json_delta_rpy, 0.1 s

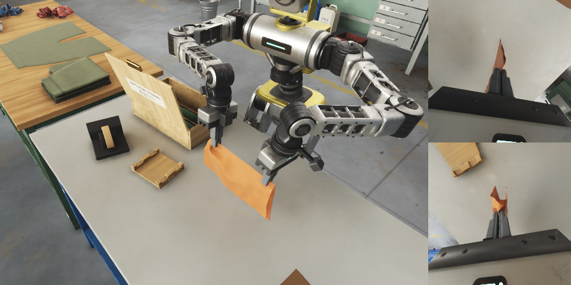R 483 59 174, 12 4 -99, -99 11 -11, 2. L 507 258 173, 9 -18 -98, 99 -12 11, 2. Base. Camera 1009 524 780, -56 -51 -66, -67 74 0

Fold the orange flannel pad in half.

{"right": {"position": {"x": -8.4, "y": -14.3, "z": -1.0}, "rotation": {"roll": 0.0, "pitch": -0.4, "yaw": 0.1}, "grip": 0.00}, "left": {"position": {"x": -8.5, "y": -14.8, "z": -1.1}, "rotation": {"roll": 0.0, "pitch": -0.6, "yaw": 0.0}, "grip": 0.00}}
